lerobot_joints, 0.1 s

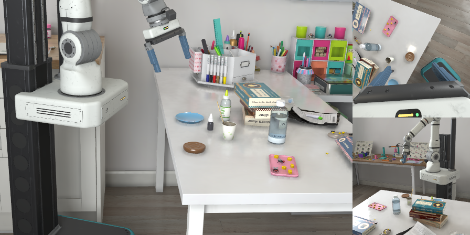R joints 18 -10 137 17 35 8, 408 -75 315, 34 6 -94, -58 -77 -26, 110. Torso joints 489. Base. Camera 827 -1571 662, -24 91 -32, 96 27 4
{"j1.pos": 18.0, "j2.pos": -9.8, "j3.pos": 137.4, "j4.pos": 16.5, "j5.pos": 35.3, "j6.pos": 8.4, "grip.pos": 100, "t1.pos": 489.2, "forward.pos": 0.0, "left.pos": 0.0, "turn_left.pos": 0.0}

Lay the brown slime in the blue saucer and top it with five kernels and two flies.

{"j1.pos": 8.8, "j2.pos": -10.0, "j3.pos": 137.1, "j4.pos": 8.6, "j5.pos": 30.6, "j6.pos": 2.1, "grip.pos": 100, "t1.pos": 489.2, "forward.pos": 0.1, "left.pos": 0.0, "turn_left.pos": 0.0}
